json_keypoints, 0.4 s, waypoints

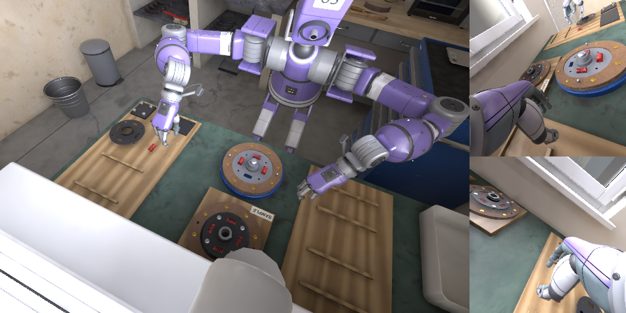R 543 -316 104, 0 1 -100, 100 -4 0, 26, tips 15 19 124, 15 76 125, 6 43 74, -10 41 66. L 522 188 73, 0 0 -100, -69 72 0, 43, tips 14 -18 124, 23 -75 126, 6 -76 126, -10 -40 66. Base. Camera 960 51 730, -57 -17 -80, -39 92 7
{"right": {"points": [542.6, -316.2, 224.4, 519.7, -314.7, 104.4, 565.6, -316.4, 104.4], "thumb": [15.0, 18.6, 124.0], "index": [15.5, 75.6, 125.1], "middle": [6.0, 43.4, 74.1], "ring": [-9.8, 40.7, 65.6]}, "left": {"points": [521.4, 187.4, 193.2, 499.9, 210.3, 73.2, 543.3, 165.1, 73.2], "thumb": [14.4, -18.0, 124.3], "index": [23.3, -75.4, 125.6], "middle": [6.3, -75.9, 125.7], "ring": [-10.1, -40.3, 66.0]}, "base": [0.0, 0.0, 0.000]}

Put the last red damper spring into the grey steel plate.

{"right": {"points": [556.2, -398.7, 201.3, 533.2, -397.3, 81.4, 579.2, -398.6, 81.3], "thumb": [15.1, 18.8, 124.0], "middle": [5.8, 43.3, 73.9], "ring": [-9.8, 40.7, 65.7]}, "left": {"points": [521.7, 187.5, 192.4, 499.8, 210.7, 72.5, 543.6, 165.2, 72.4], "thumb": [14.5, -18.3, 124.3], "index": [23.3, -76.0, 125.6], "ring": [-10.1, -40.3, 66.1]}, "base": [-0.1, 0.0, 0.000]}
